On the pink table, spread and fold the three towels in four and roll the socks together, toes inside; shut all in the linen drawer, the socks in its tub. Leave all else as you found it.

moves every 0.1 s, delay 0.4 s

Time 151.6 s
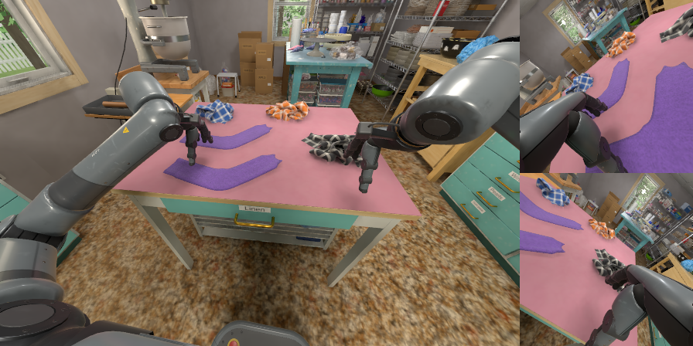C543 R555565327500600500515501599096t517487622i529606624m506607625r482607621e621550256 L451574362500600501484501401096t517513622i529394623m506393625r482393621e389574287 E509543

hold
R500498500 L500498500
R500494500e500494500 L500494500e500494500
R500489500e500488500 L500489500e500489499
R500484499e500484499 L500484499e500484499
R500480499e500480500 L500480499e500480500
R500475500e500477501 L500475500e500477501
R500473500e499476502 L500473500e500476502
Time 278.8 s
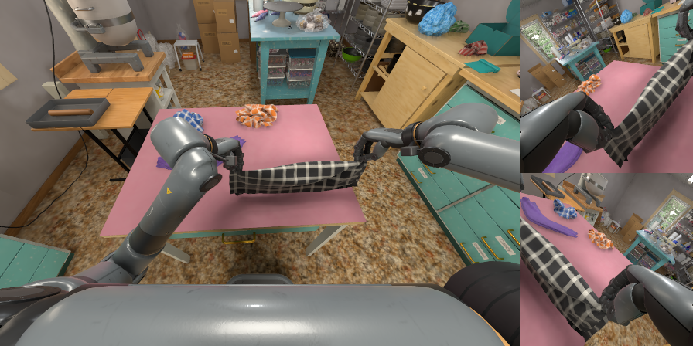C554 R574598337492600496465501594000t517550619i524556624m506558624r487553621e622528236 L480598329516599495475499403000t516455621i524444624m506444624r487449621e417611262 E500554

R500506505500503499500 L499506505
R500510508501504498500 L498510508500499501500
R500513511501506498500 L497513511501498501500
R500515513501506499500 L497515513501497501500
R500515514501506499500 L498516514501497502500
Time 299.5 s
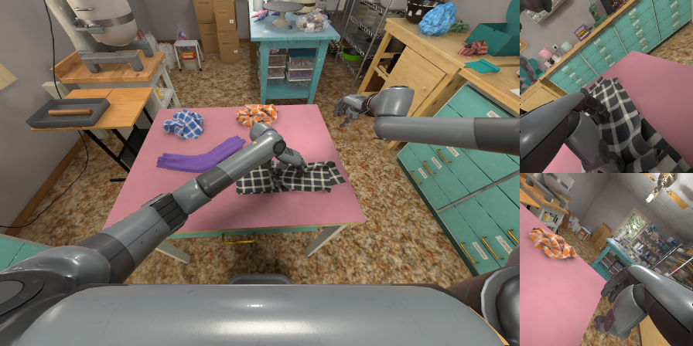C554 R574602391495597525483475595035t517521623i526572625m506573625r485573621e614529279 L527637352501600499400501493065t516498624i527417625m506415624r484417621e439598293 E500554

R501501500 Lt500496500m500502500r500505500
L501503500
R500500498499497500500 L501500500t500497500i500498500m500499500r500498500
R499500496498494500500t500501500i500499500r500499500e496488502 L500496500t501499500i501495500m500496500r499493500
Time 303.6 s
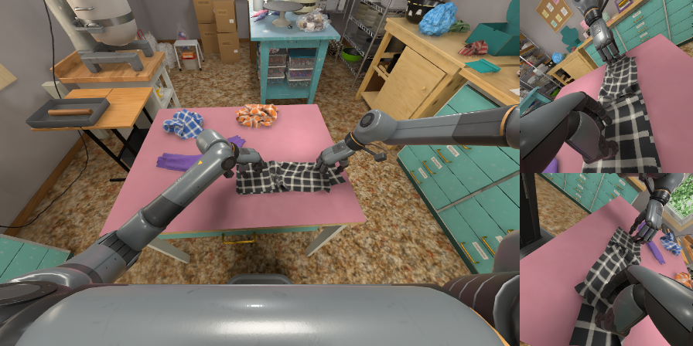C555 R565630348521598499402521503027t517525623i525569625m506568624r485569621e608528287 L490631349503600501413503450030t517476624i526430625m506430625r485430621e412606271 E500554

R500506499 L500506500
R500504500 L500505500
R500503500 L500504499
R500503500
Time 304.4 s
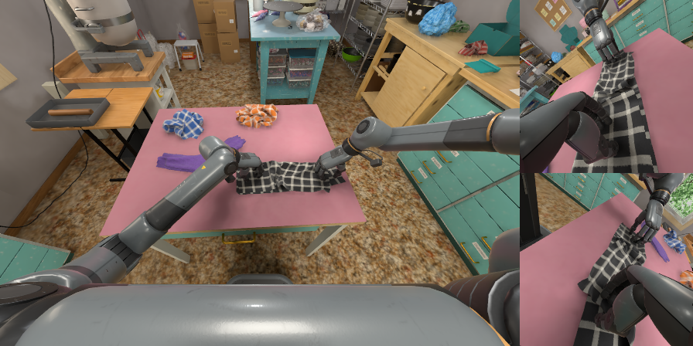C554 R565636347521598499402521503027t517525623i525568625m506568624r485569621e607531289 L490637349503600501413503450030t517476624i526430625m506430625r485430621e413606269 E500554

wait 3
R504501502 Lt501501500
R506501503
R507501504
R507501504
R506501505
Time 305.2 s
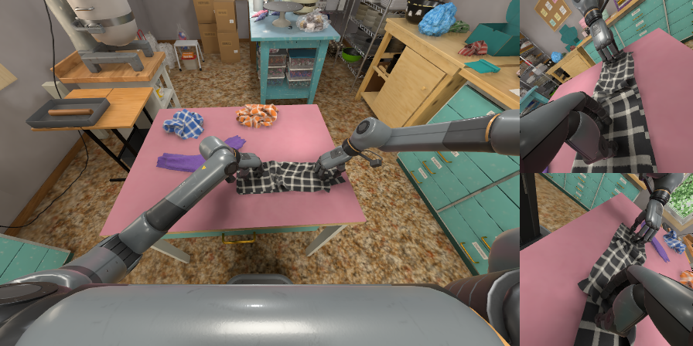C554 R565636348520598499402520503027t517525623i525568625m506568624r485569621e607531289 L490637349503600501413503450030t516476624i526430625m506430625r485430621e413606270 E500554

R506501505 Lt501501500
R506500504
R506500504
R506501504i500499500
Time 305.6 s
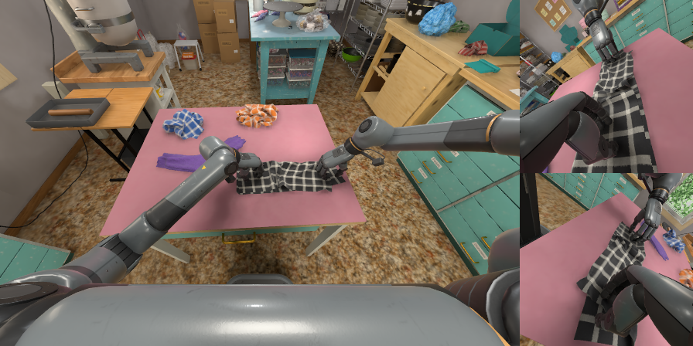C554 R568636349520598499402520503027t517525623i525569625m506568624r485569621e607532289 L490637349503600501413503450030t517476623i526430625m506430625r485430621e413606270 E500554

R506501504
R506500504 Lt501501501
R506500504
R506501504 L500502500
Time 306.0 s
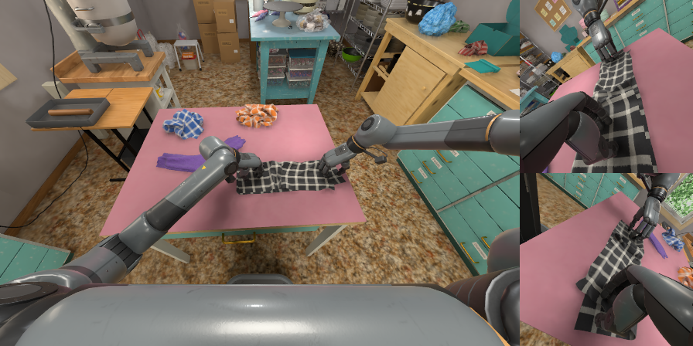C554 R570636351521598499402521504027t517525623i525569625m506568624r485569621e607532289 L490637349503600501413503450030t517477623i526430625m506430625r485430621e413606270 E500554

R506501504
R506500504
R504500504
R502501503
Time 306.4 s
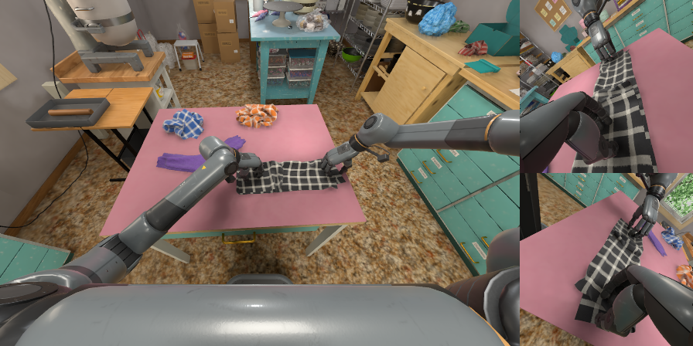C554 R573636353521598499402521503027t517525623i525568625m506568624r485569621e607533289 L490637349503600501413503450030t517476624i526430625m506430625r485430621e413606270 E500554

R501501501
hold
Lt501501500
R500500500
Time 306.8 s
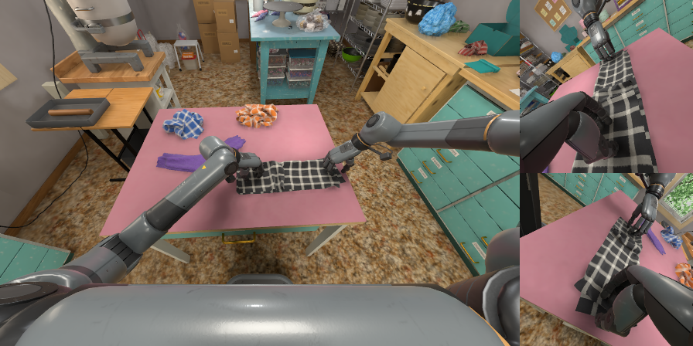C554 R575636354520598499402521503027t517525623i525568625m506568624r485569621e607534290 L490637349503600501413503450030t517477624i526430625m506430625r485430621e413606270 E500554

R501499500500499501500
R501497500500499502500i500501499
R500495501500498504500i500501500
R500494500500498505500t500499500m500501500
R500495500501498506500
R500497501500497507500i500501500m500501500r500501500
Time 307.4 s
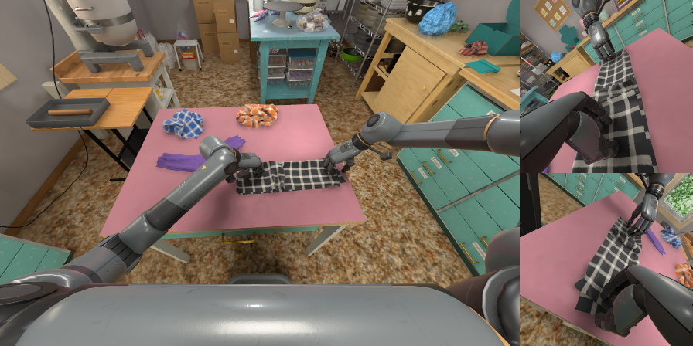C554 R575636354520598499402520503026t517525623i525568625m506568624r485569621e607534289 L490637349503600501413503450030t517477624i526430625m506430625r485430621e413606270 E500554

R500499501499497508500 Lt500501500
R499500502500497508500t500499500m500501500
R500502501500498507500
R500502501500498505500
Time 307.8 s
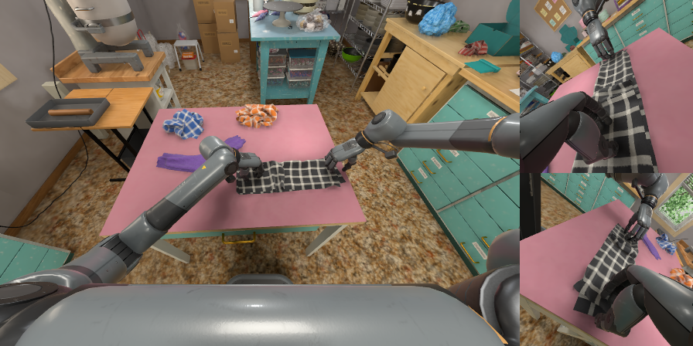C554 R575633354511599500401511500028t517524623i526569625m506569624r485569621e609536288 L490637349503600501413503450030t517477624i526430625m506430625r485430621e413606270 E500554

R500502501500499504500
R499501501500499503500
hold
hold
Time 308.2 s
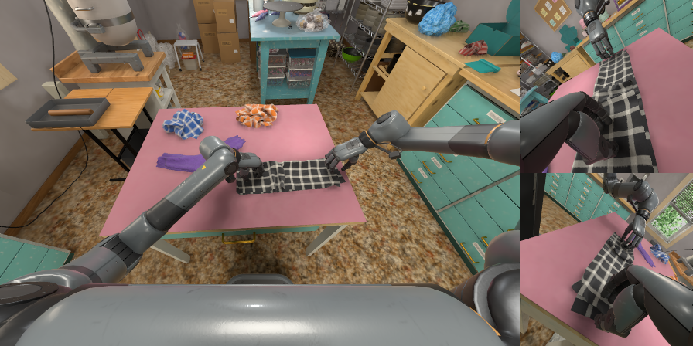C554 R574634355500600500400500495030t517524623i526570625m506570624r485570621e609540288 L490637349503600501413503450030t517477623i526430625m506430625r485430621e413606270 E500554

R500501500
R499503500
R498506500
R497507500 Lt501500500
